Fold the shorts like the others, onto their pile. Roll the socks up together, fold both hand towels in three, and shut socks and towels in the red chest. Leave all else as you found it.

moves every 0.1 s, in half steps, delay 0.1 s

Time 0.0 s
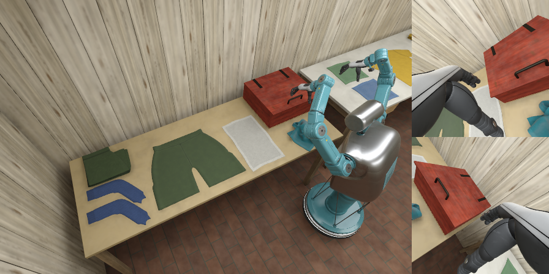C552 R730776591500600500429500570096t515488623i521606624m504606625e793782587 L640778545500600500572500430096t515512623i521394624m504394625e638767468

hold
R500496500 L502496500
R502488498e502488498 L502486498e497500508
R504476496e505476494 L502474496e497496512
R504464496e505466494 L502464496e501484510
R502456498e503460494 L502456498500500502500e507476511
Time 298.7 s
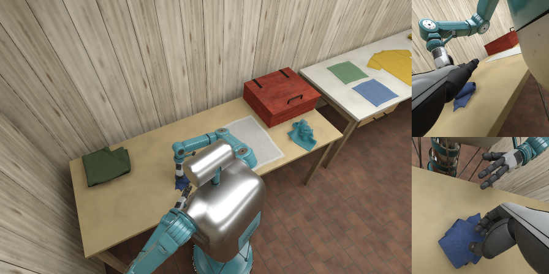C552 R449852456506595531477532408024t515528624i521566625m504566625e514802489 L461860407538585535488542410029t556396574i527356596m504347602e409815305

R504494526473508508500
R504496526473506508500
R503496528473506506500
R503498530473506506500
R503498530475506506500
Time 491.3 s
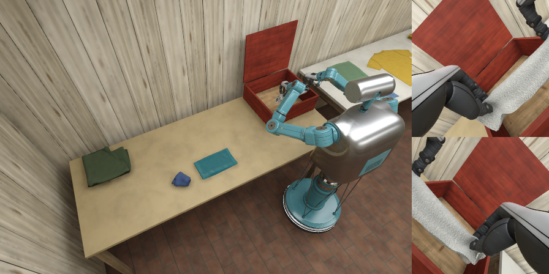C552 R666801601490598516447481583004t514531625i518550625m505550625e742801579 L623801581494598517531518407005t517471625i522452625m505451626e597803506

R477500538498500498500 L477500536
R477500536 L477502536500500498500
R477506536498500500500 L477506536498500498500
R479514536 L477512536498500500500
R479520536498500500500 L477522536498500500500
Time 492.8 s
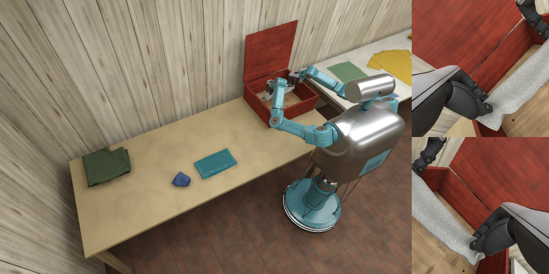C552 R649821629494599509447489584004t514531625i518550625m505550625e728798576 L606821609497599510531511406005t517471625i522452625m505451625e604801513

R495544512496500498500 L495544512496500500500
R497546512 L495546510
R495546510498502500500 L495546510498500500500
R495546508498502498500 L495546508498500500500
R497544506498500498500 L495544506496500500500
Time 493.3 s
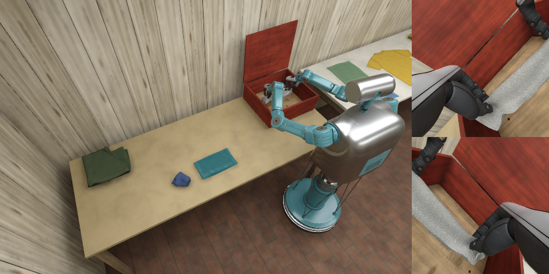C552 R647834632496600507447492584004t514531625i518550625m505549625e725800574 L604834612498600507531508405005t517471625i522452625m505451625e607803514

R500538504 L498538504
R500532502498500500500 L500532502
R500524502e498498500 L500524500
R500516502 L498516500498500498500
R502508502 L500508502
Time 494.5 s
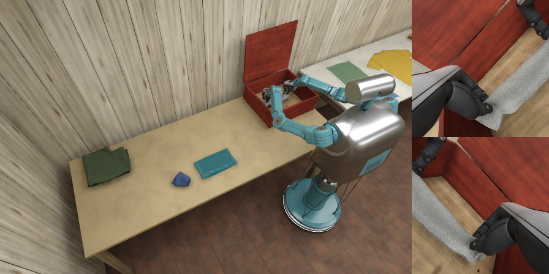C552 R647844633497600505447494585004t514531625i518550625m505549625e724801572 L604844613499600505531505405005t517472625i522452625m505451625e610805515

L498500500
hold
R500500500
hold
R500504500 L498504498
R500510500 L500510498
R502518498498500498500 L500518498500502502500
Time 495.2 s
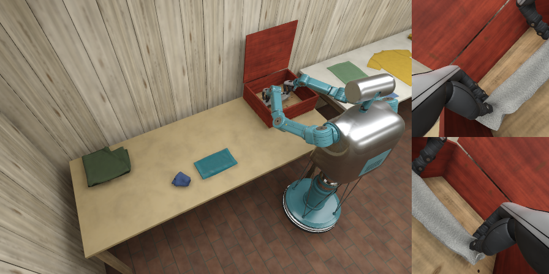C552 R646844633497600505447494585004t514531625i518550625m505549625e724801572 L604844613499600505531505405005t517471625i522452625m505451625e610805515

R502522496 L500524498
R502524496 L500526496
R504524496 L503524494
R505522492 L503522492e495508490
R507520489 L503520488
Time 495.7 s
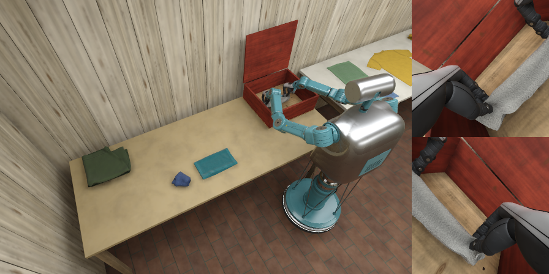C552 R647849632498600504447495585004t514531625i518550625m505549625e723803571 L604850612498600505531505405005t517471625i522452625m505451625e610808514

R507518487 L505518484
R510516483 L510516481
R510514481 L508516479
R512516481498500500500 L508516479
R512516483498500498500 L508516481498500500500
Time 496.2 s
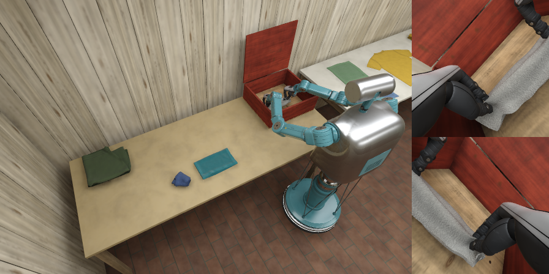C552 R649855628498600504447495585004t514531625i518550625m505549625e727808570 L606855608498600505531505405005t517471625i522452625m505451625e609812510

R510516483496500498500 L508516483496500500500
R509514485496500498500 L505514484494500497500
R507512489496500498500 L505512486
R505510494496500498500m500493497 L503508494496500500500
R500508502496500498500 L498506502496500500500
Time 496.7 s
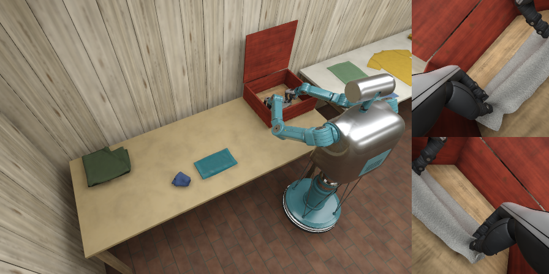C552 R651859624499600502447498585004t514530625i518549625m505549625e730812569 L608859604499600502531503405005t517472625i522452625m505451625e608815507

R497506510494500495500 L495506510494500497500
R495508514494500495500 L493508511492500497500
R493508513494500497500 L493508513
R495508516 L493506515496500500500
R495506516 L491506515
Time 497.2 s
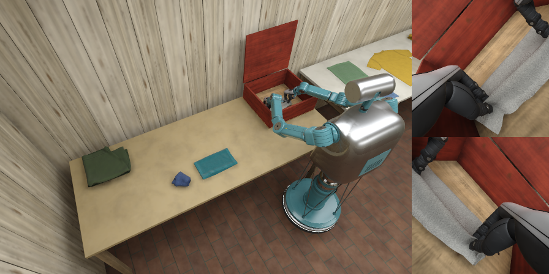C552 R650861625502600497447503584004t514530625i518549625m505549625e725809569 L607861605500600498531498405005t517472625i522452625m505451625e610812511

R494506518500500498500 L493506515
R493508515 L491508513502500500500
R495510514504500500500 L491510513
R497510512504500502500 L493510511504500502500
R499512510504500502500 L495508510506500503500
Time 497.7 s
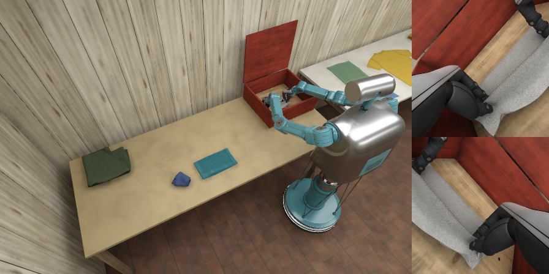C552 R648863629502600497446503584004t514530625i518549625m505549625e720805568 L605863609501600497531497405005t517472625i522452625m505451625e613809515

R499508508504502502500
R500508504 L498504502
hold
hold
hold
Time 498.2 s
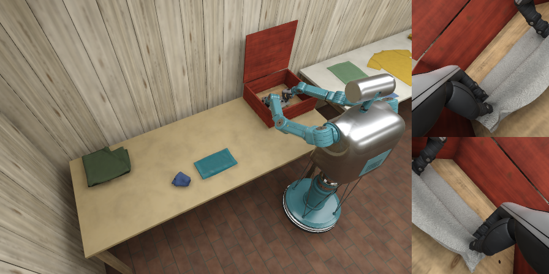C552 R648863630500600500447500585004t514530625i518549625m505549625e719805568 L605864610500600500531500405005t517472625i522452625m505451625e614809515

Rt503520494i502489496m500498498 L498504502t500480494i498509496m499502498
R502508502t502505497i502505500m499512500 L498506502t499494498i500492501m499488501
Rt501490499i502522502m499526502 Lt499509499i500476501m499475500
Rt500485499i500525500m500521500 Lt499514499i500474499m500479500
Rt500483500i500523498m500519499 Lt499516499i499476498m500483499
Rt500487499i500514498m501514498 Lt499513500i500489499
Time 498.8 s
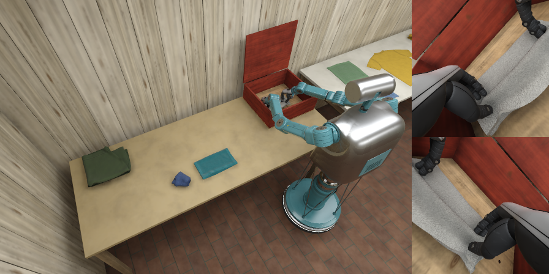C552 R648864631501600500447501585029t515524624i521567627m504569626e719805568 L605864610500600500531500405030t516477624i521432626m504430625e614809515

Rt500491499i500509499m500511499 Lt499510500i500497500m500495500
Ri500503500m500507499
Rm500503500
Rt500508501i500497501m500500501 Lt500501500
Rt500517500i500492500m500495501 Lt501495500i500502500m500501500
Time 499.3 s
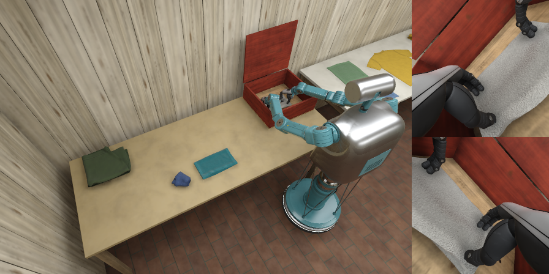C552 R648864631501600500447501585057t516511623i521580624m504584624e719805568 L605865610500600500531500405052t514489624i521421625m504422625e614809515

Rt501523498i500488499m500493500 Lt501487500i500506500m500503500
Rt501518497i500490499m500493500 Lt502481498i500510499m500505499
Rt500508498m500494499 Li500509499m500505499
Rt500501500m500495500 Lt500492499m500505500
Rt500498501i500499500 Lt499499500i500502500m500504500
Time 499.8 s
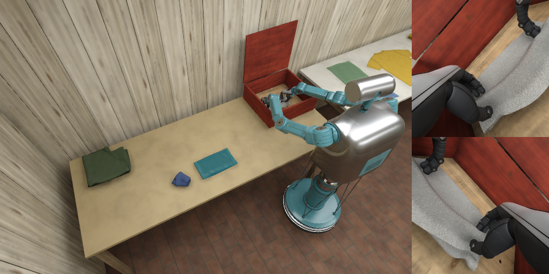C552 R648864630501600500447501585025t516533622i521569624m504576624e719805568 L605865610500600500531500405029t516473623i521430624m504427624e614809515

Rt500497501 Lt499502501
Rt499497501i500500501 Li500500501m500502500
Rt499497501 Lt500502501
Lt500502501
Lm500501501
hold
Ri500501500 Lm500502500
hold
Rt500499501 L500502500
Rm500500501 L500504500
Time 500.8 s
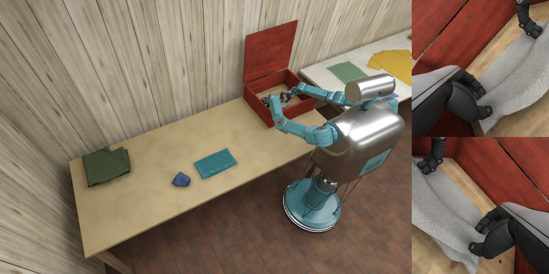C552 R648864630500600500447501585029t515527624i521569625m504573625e719805568 L605864610500600500531500405026t515474624i521432625m504432625e614809515

Rt500499500
Rm500499500
Rt500501500
hold
R500496500 L500496500
R500486498 L502484498
R500474498i500499500 L502472498
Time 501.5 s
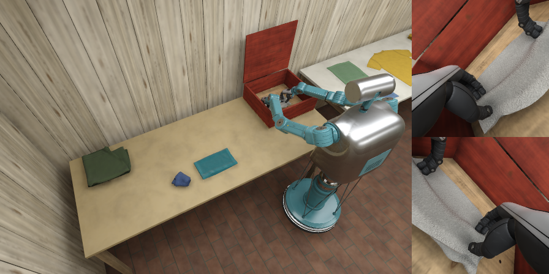C552 R648864630500600500447501585029t515527624i521569625m504573625e719805568 L605864610500600500531500405026t515474624i521432625m504433625e614809515

R500462498500498500500 L502460498
R500454498t500495500i500502500m500499500 L502452498t500503500i500497500m500496500
R502454498t500489500i500508500m500504500 L502452496t500508500i500492500m500491500
R504454498t500489500i500509500m500506500 L503454494t500510500i500490500m500490500
R504454496498500500500 L505454494498500500500i500493500
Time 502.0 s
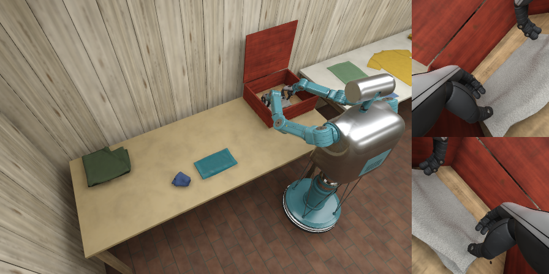C552 R648854630500600500446500584035t515522625i521572625m504573625e723804570 L606854610500600500531500405034t515477624i521429625m504429625e611808514

R507454495 L505454492
R509454495498500498500 L507454493498500498500
R511454493e515484515 L507454491
R513454491 L507454491498500500500
R515456491498500500500 L507456489496500500500e486482501
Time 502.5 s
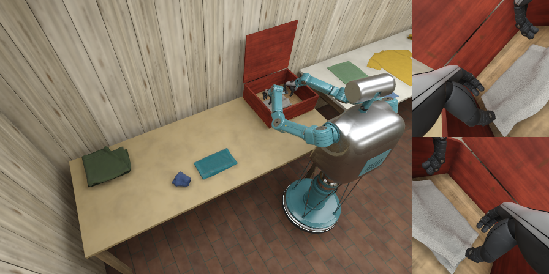C552 R650842628501600499446502584048t515515625i521578625m504578625e726802573 L607842608501600499531499405047t515485624i521422625m504422625e608806514

R515454491 L509456487
R515458491498500498500 L507460489
R513468493498500498500 L507468491
R509480495 L505478494
hold
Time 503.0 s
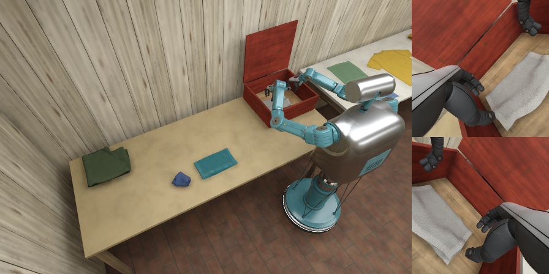C552 R654831626502600497446503584048t515515625i521578625m504578625e730800576 L609831605501600498531497405047t515485624i521422625m504422625e605802514

R500498500
hold
L500500500
hold
R500498498t500501500 L500498498t500498500
R503492494i500499500m500499500 L503492494t500499500i500501500m500501500
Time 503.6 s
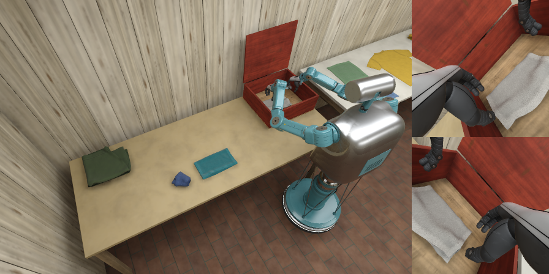C552 R654829626502600497446504584048t515515625i521578625m504578625e730799576 L609829604501600497531497405047t515485624i521422625m504422625e605802514

R509484487 L507484487
R514472479502500502500 L514474479
R519466472 L519466472502500500500
R521468468502502502500 L521468468
R521476466502502502500 L519474466502500500500
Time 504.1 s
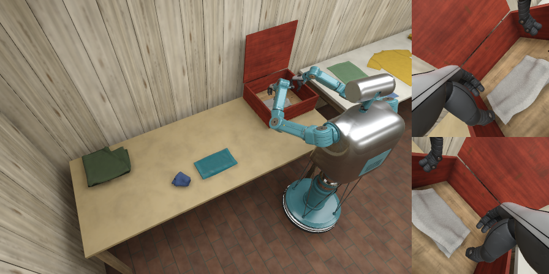C552 R658823620501600498447502584046t515516625i521577625m504578625e734800577 L612823599500600499531499405046t515484624i521423625m504423625e603803512

R521486464504500500500 L523486464504500500500
R523496462504500500500 L523496462
R526500460502500502500 L524500460502500502500
R526500460502498502500 L526500460504500502500
R526500460504498502500 L528502460504500500500
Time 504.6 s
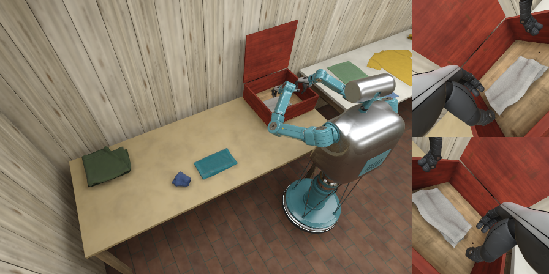C552 R663820611499600502447498585046t515516625i521577625m504577625e741805577 L618820590499600501531502405046t515484624i521423625m504423625e601807507

R528502460 L528502460504500500500
R528502458502500502500 L526502458
R528504458504500502500e531514495 L528504456502500502500
R528506456 L530504456504500502500
R530506456502500500500 L530506456504500500500e496514480
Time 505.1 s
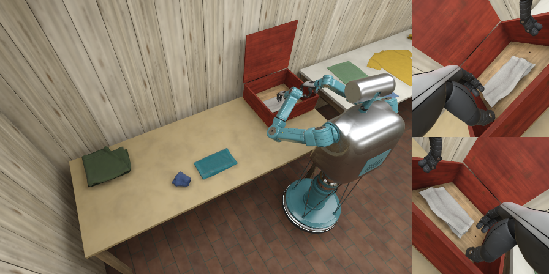C552 R671821599496600506447493584046t515516625i521577625m504577625e749810575 L626821578498600506531506405046t515484624i521423625m504423625e599812501

R530506456502500502500 L528506456504500500500
R528506458504500502500 L528506456
R523508466 L525506464502500500500
R516506475502500500500 L516506475
R507502487 L507504487
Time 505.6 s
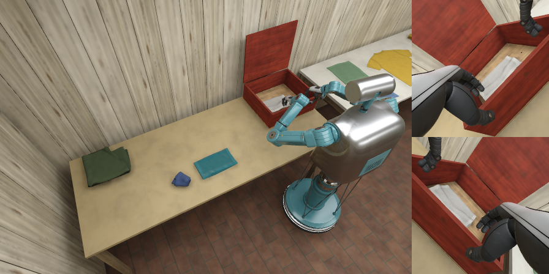C552 R678823589494599508447490584046t515516625i521577625m504577625e756814572 L633822567497600510531510406046t515484624i521423625m504423625e599817495

R502502496
hold
hold
B500501500
B500504500
B499509500
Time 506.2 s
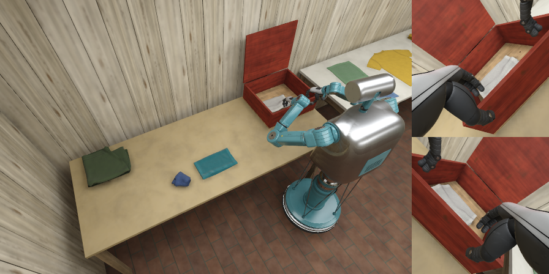C552 R679823588495599509447490584046t515516625i521577625m504577625e757815571 L633823566497600509531510405046t515484624i521423625m504423625e599817495

B499515500
B498521500
B498527500
B498533500
B497538500
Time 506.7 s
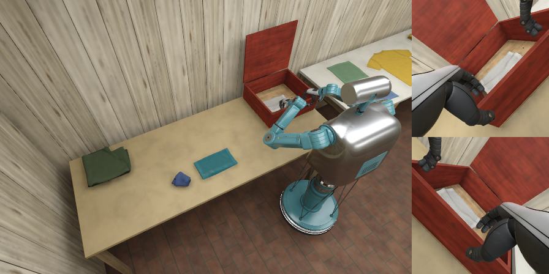C552 R670823583494599509447490584046t515516625i521577625m504577625e749815567 L625823561497600509531509405046t515484624i521423625m504423625e591817490

B496543501
B496548501
B496552500
B496556500
B496560500
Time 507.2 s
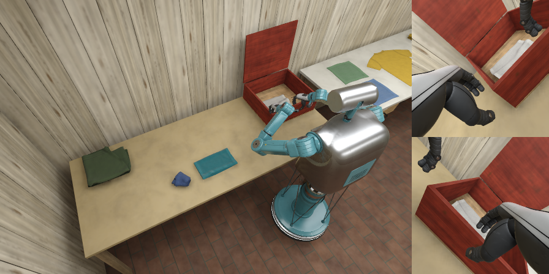C552 R649823570494599509447490584046t515516625i521577625m504577625e727815554 L603823549497600509531510406046t515484624i521423625m504423625e569817477

L500500500 B495564500
B495566501
B495568501
B495569500
B495571500
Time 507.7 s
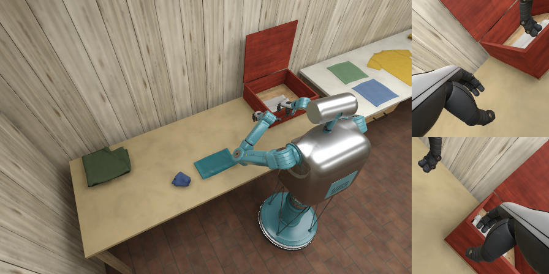C552 R621823554495599509446490584046t515516625i521577625m504577625e696815537 L576823533497600509532510406046t515484624i521423625m504423625e538817459

B494571501
B494571501
B495571500
B495570500
B495569500
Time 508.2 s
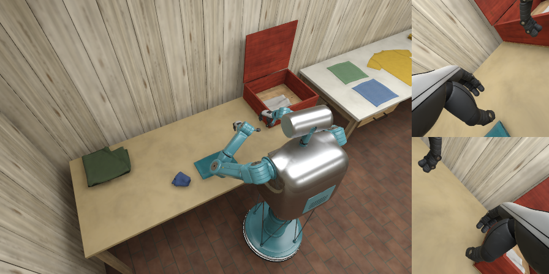C552 R583823533494599509446490584046t515516625i521577625m504577625e661815517 L538823511497600509532510406046t515484624i521423625m504423625e504817439

B495566501
B495564501
B495561500
B496557500
B496553500
